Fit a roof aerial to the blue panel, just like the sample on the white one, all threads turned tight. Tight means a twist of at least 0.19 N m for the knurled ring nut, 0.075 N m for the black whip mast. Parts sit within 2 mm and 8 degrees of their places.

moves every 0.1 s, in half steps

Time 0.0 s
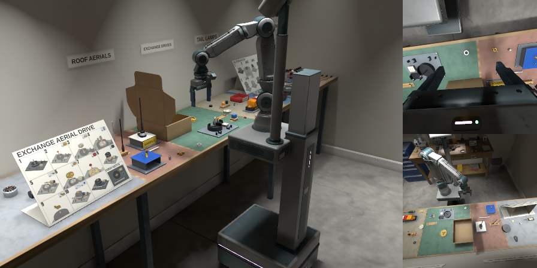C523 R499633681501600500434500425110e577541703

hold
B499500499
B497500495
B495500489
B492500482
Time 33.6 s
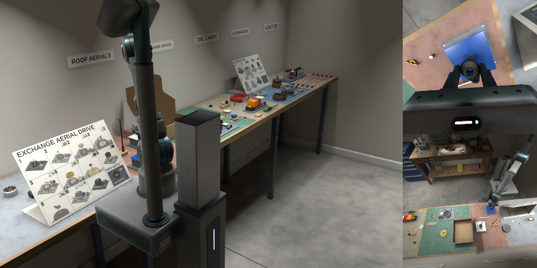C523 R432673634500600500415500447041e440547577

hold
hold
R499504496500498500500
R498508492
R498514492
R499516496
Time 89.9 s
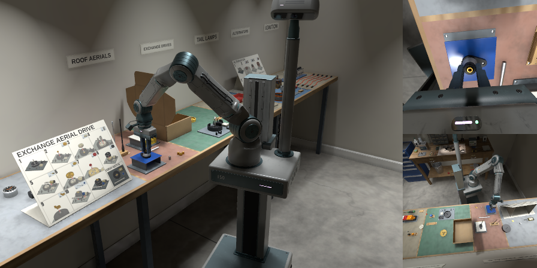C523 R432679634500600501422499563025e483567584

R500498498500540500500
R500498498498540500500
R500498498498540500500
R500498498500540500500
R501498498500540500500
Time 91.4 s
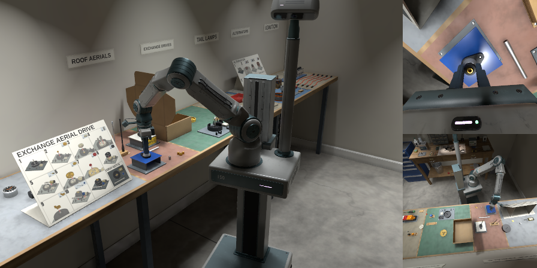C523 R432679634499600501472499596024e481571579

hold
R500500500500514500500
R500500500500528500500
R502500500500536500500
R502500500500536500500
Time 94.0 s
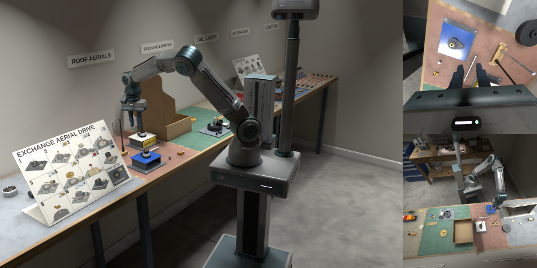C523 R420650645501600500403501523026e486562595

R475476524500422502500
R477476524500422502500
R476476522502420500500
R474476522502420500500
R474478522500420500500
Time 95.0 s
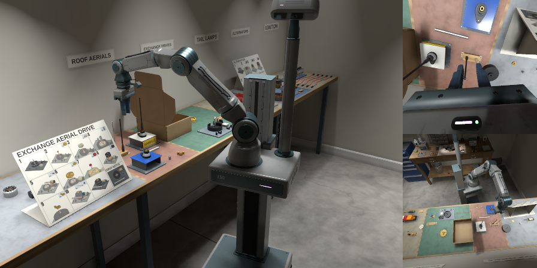C523 R406637658500600500470500405026e482566613

R476480522500420500500
R474482522500420500500
R475484524500420500500
R475488524500420502500
R476496522500422500500
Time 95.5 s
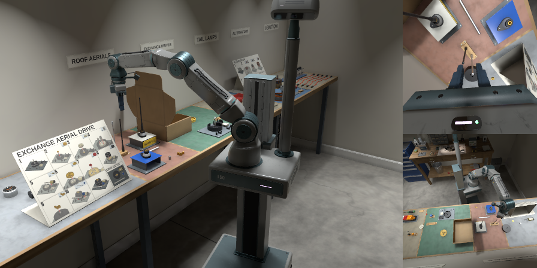C523 R400633664500600500540500408026e478571622

R476518522502424500500
R478544520502432500500
R485554514500456500500
R495546505
R500526500500496502500
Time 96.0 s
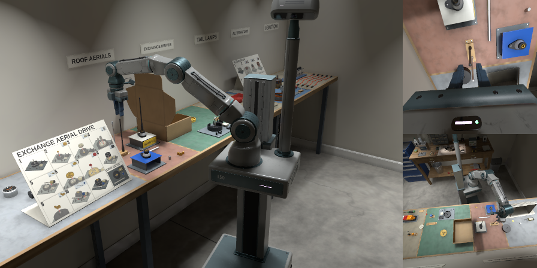C523 R396643667501600500573499431026e474577627

R501508498
hold
R500500500
R498502500
R498516499
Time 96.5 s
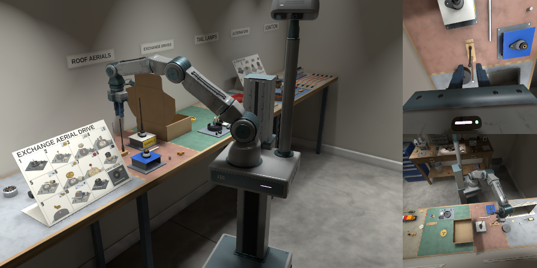C523 R396644667500600500573500432026e474577627

R498532499
R497544497
R498546499
R498544500
R500540500
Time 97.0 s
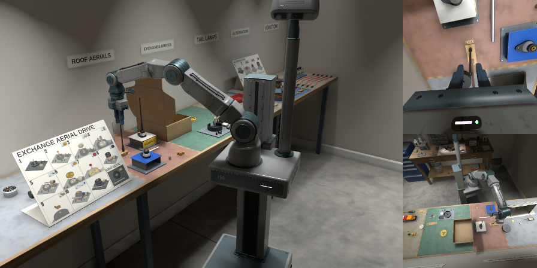C523 R395655667500600500573500431026e473579627

R500530500
R500520500
R502510500
hold
hold
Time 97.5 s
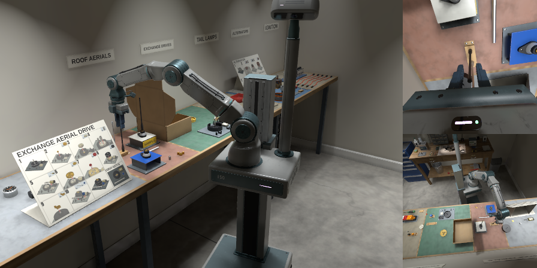C523 R396659667500600500573500431026e472580627

R500498500500500500474
hold
hold
R500500500
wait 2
R500474500
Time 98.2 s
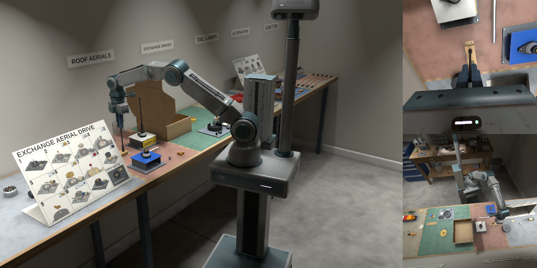C523 R396659667500600500573500431006e472580627

R501446498500498500500
R512418491500486500500
R526408481500470500500
R544414469500448500500
R555432456500432500500
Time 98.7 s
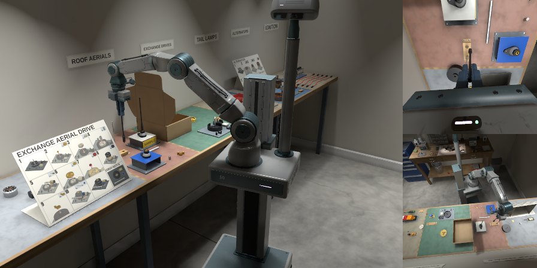C523 R399642664499600500582501443006e479571625

R560450451500424498500
R557460447500422498500
R556466448500422500500
R556468448500422500500
R557470447502422500500
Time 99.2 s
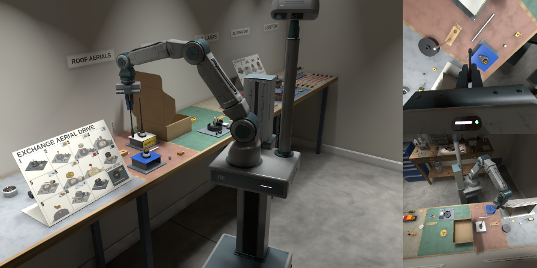C523 R415629650499600500599501515006e497555619

R557474447501424498500
R555478446500424498500
R553488446500424498500
R549518454500430500500
R540550462500444500500
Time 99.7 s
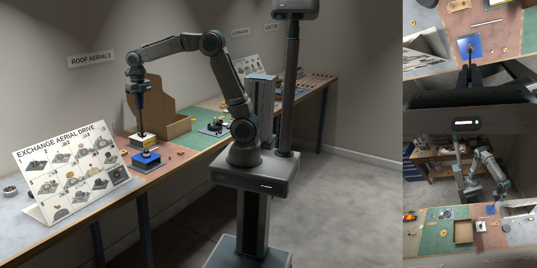C523 R428625637500600500572500569006e512547614

R524560478500468500500
R506550492500488500500
R500528498
hold
R500498500500500500500
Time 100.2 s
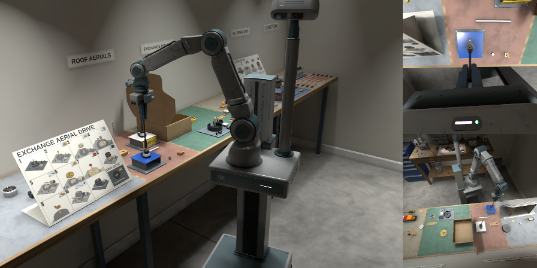C523 R432637633500600500557500582006e512547614

hold
hold
R500504500
R500506500
R500508500
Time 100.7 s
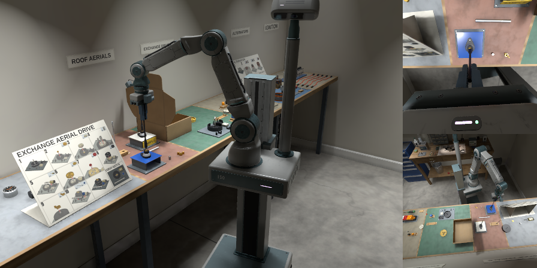C523 R432637633500600500557500582006e512547614

R502508500
R502508500
R500508500
R500508500
R500508500
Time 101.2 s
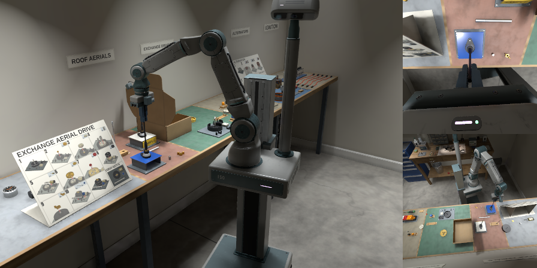C523 R432639633500600500557500582006e512547614

hold
hold
R501498498
R503496497
R505496495
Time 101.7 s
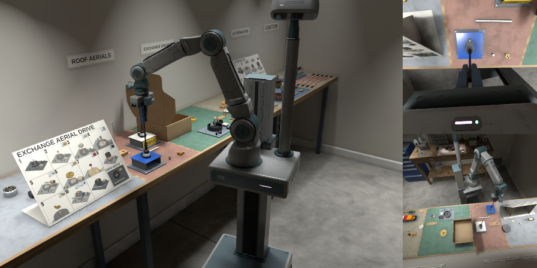C523 R432639634500600500557500582006e512547614

hold
R505498495
R505502495
R500506498
R498506500
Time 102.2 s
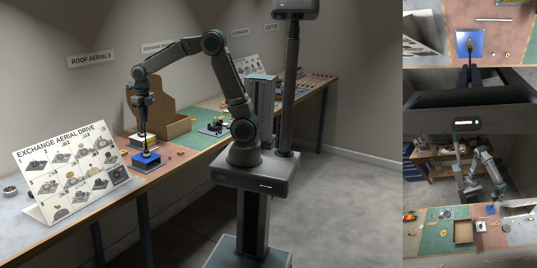C523 R433639633500600500557500582006e512547614

hold
hold
R500506500498546500500
R500504500498590500500
R500502500498612500500
R501502498498614499500
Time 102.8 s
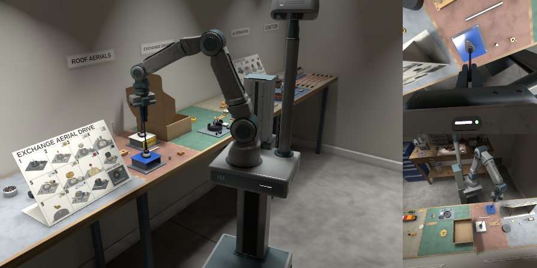C523 R432639633500600500589500545006e511547612

R505500497500616500500
R505498497500616498500
R505498497500616500500
R505498497500616500500
R505498497500616500500
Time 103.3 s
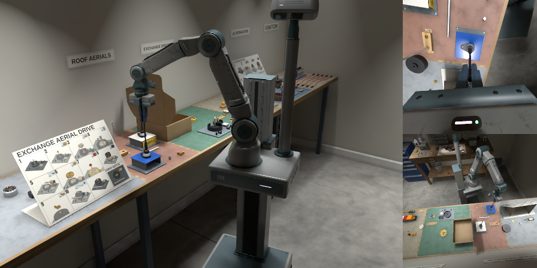C523 R432639633500600500585500448006e510547609

R505498497498614500500
R507498496498614500500
R507498496500616500500
R507498496500616500500
R507498496500616500500
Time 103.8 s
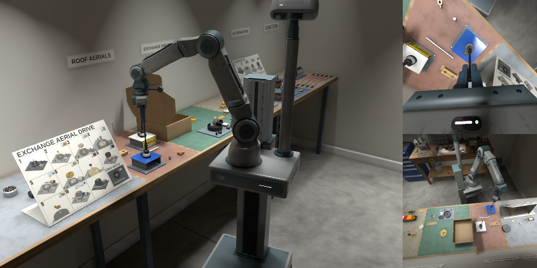C523 R432639634500600500500500400006e509548606

R507498496500616500500
R507498494500616500500
R507498494500614500500
R507498494498614500500
R506498492498616500500
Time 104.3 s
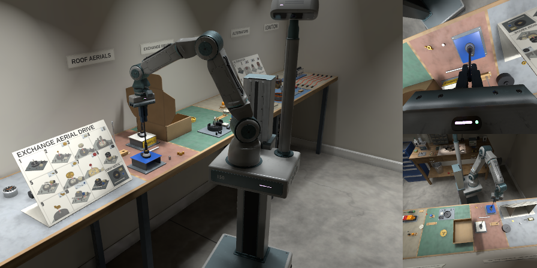C523 R432639634500600500415500447006e508548602

R506498492500616500500
R506498492500616500500
R506498492500614500500
R506498492500614500500
R506498492500614500500
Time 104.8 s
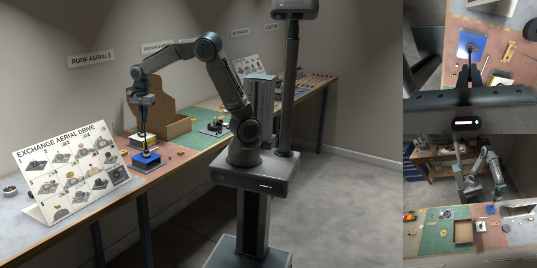C523 R432640634500600500410500544006e506549597

R504498493500616500500
R504498493500616500500
R504496493500616500500
R504496493500614500500e495506477
R503494493500614500500
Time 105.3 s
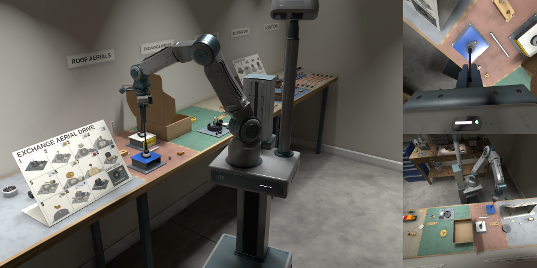C523 R432640634500600500481500598006e504551591

R503494493500608500500
R503494493500570500500e491510471
R503494493500528500500
hold
hold
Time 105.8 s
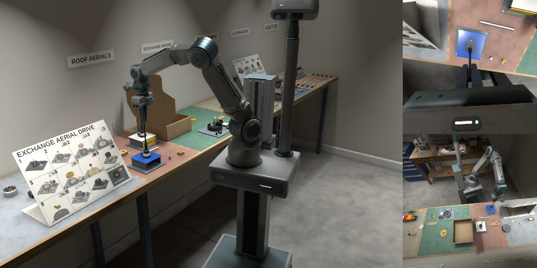C523 R432640634500600500541500591006e501553586

R501498498
hold
hold
hold
R502500500
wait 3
R501500498500500500510
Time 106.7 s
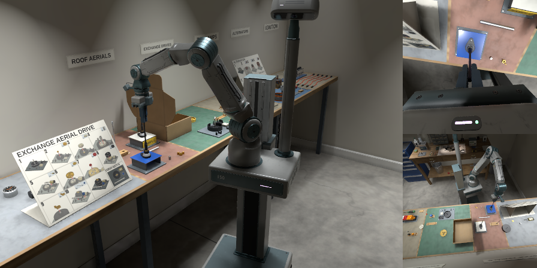C523 R432640634500600500541500591006e501553586

hold
hold
hold
hold
R499498502500490500500
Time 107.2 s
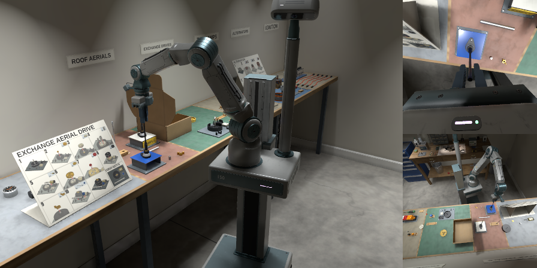C523 R432640633500600500541500591016e501553586

R499500502500474500500
R499500502500446500500
R498500500500414500500
R500500500502392501500
R500500502500386502500
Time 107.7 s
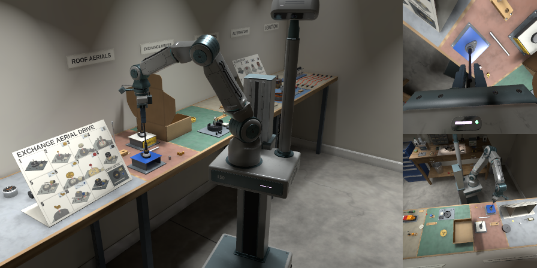C523 R432640634500600500475500597016e503551591

R500500500500386500500
R500498500500386500500
R500500500502384500500
R502500500502386500500
R500500500500386500500
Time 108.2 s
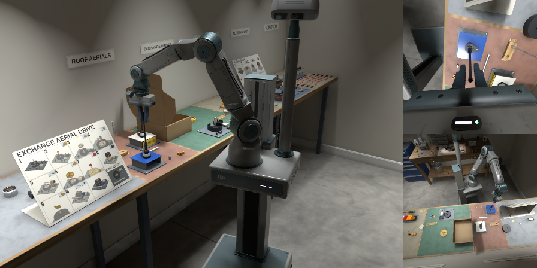C523 R432640634500600500404500529016e506549597

R500500500500386500500
R500498502500386500500
R500498500500386500500
R500500500500384500500
R500500500502384500500
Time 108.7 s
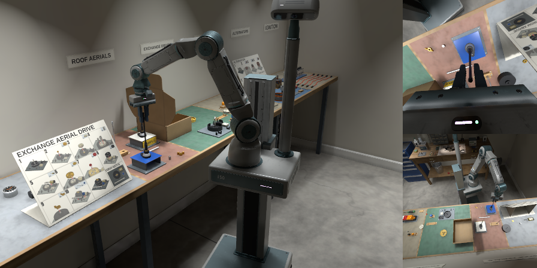C523 R432640634500600500425500433016e508548602

R500500500502386500500
R500500500500386500500
R500500500500386500500
R500500500502386500500
R500500500502384500500
